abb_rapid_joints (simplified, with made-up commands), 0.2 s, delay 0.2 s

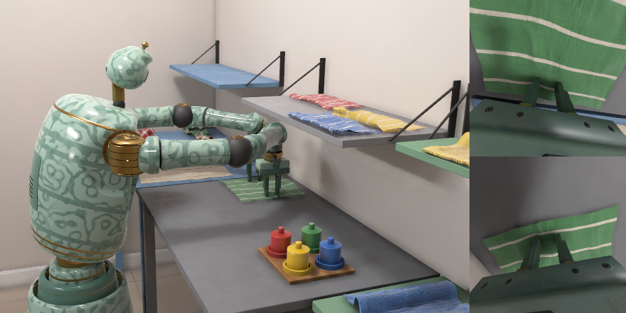R joints 108 11 -91 58 -124 106 109, 666 -79 793, 0 1 -100, -100 10 0, 30. L joints 110 10 -96 53 127 -104 -20, 680 97 793, 0 0 -100, -100 9 0, 30. Torso joints 144. Base. Camera -147 -1678 1408, 37 89 -26, 92 -38 1
T_ROB_R: MoveAbsJ [107.5,11.0,-90.8,58.1,-124.1,106.3,108.9], v10, fine, tool0;
T_ROB_R: g_MoveTo 29.8;
T_ROB_L: MoveAbsJ [109.7,10.4,-95.6,53.1,126.6,-104.0,-20.1], v10, fine, tool0;
T_ROB_L: g_MoveTo 30.3;
Set_torso [143.7];
Set_base [0.0,0.0,0.0];

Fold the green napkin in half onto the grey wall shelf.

T_ROB_R: MoveAbsJ [107.2,11.0,-90.8,57.9,-124.1,106.0,108.9], v20, fine, tool0;
T_ROB_R: g_MoveTo 24.7;
T_ROB_L: MoveAbsJ [109.3,10.3,-95.4,52.4,126.9,-103.9,-20.8], v20, fine, tool0;
T_ROB_L: g_MoveTo 24.2;
Set_base [0.0,0.1,0.0];
